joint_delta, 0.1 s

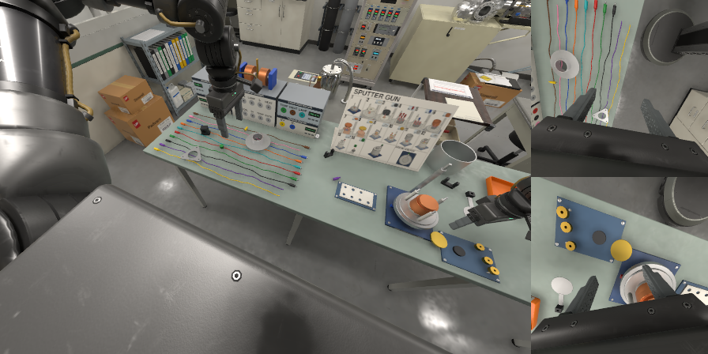R joints 95 46 -122 69 -65 13 -97, 571 -487 982, -1 -1 -100, -53 85 0, 78. L joints 127 41 -123 115 -72 22 -110, 480 310 1182, 0 0 -100, -100 -1 0, 80. Torso joints 862. Base. Camera 115 30 1546, 51 23 -82, 41 -91 0

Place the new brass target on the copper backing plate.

R476506541491475483673500 B500500500
